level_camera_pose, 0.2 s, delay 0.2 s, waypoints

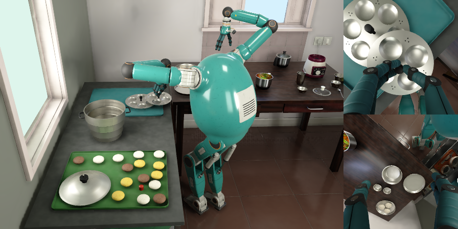R 385 714 2187, 0 100 0, -71 0 -71, 126, tips 0 -75 146, 12 74 147, -12 74 147. L -69 967 1931, -18 97 18, 71 0 70, 6, tips 0 12 145, 12 -8 146, -12 -15 147. Base. Camera 1046, 1 51 86, 100 -2 0
R596679797500600500429500429126t500500500i500500500m500500500 L483742733482597518571500570006t500500500i500500500m500500500 B500500500

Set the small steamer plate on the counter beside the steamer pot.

L483742733482597518571500570000t500476487i500516492m500523490 B484513542
